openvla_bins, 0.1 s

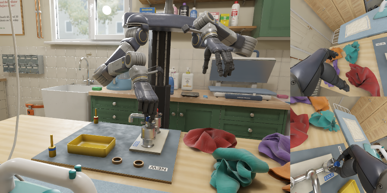R 13 83 759, -7 96 26, 46 26 -85, 4, tips 15 33 124, 16 61 125, 7 44 66, -10 41 58, -22 41 53. L 265 -95 779, -2 98 19, -28 -19 94, 96, tips 15 12 123, 21 -106 124, 4 -106 125, -13 -107 122, -28 -104 102. Base. Camera 352, 3 -98 -18

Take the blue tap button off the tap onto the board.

128 128 128 128 128 129 0 128 128 128 128 128 128 128 128 127 128 128 128 128 128 128 128 128 128 128 128 128 255 128 128 128 128 128 128 128 128 128 128 128 128 128 128 128 128 128 128
